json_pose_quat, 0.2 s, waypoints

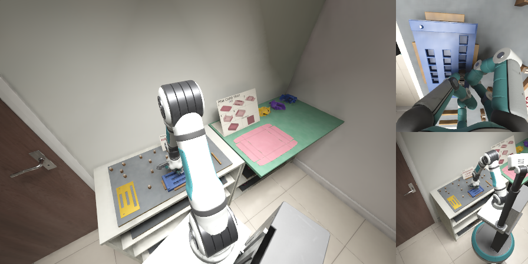R 454 -157 54, 5 -1 -100, 40 -92 3, 29, tips 0 28 100, 25 -8 109, 8 9 147, -16 22 108, -10 -5 145. Base. Camera 0 126 854, 51 -53 -67, -72 -69 0
{"arm": {"position": [0.454, -0.157, 0.054], "rotation": [0.013, 0.979, 0.203, 0.025], "gripper": 0.029, "thumb": [0.000, 0.028, 0.100], "index": [0.025, -0.008, 0.109], "middle": [0.008, 0.009, 0.147], "ring": [-0.016, 0.022, 0.108], "little": [-0.010, -0.005, 0.145]}, "base": [0.000, 0.000, 0.000]}

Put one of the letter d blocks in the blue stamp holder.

{"arm": {"gripper": 0.033, "index": [0.026, -0.008, 0.109], "middle": [0.012, 0.014, 0.147], "ring": [-0.016, 0.022, 0.109], "little": [-0.016, -0.007, 0.146]}}
